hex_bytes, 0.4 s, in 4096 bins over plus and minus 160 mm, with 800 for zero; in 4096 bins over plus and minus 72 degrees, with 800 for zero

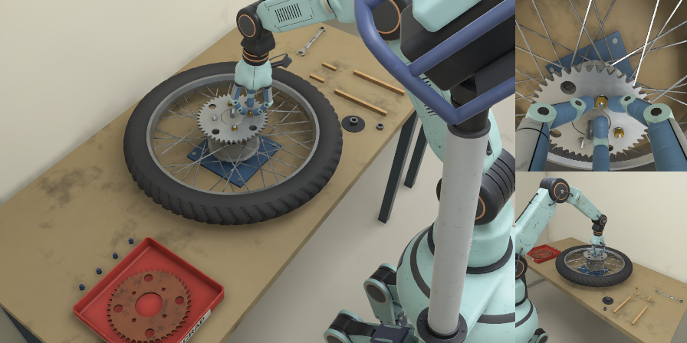R -25 929 1024, -9 100 -1, -2 -1 -100, 19, tips 0 -18 147, 15 8 146, -15 8 147. Base. Camera 1083, -1 75 66, 100 1 0

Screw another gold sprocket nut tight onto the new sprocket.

8127FE88C7FC8037B1DDD800800800800800800800800800800800800
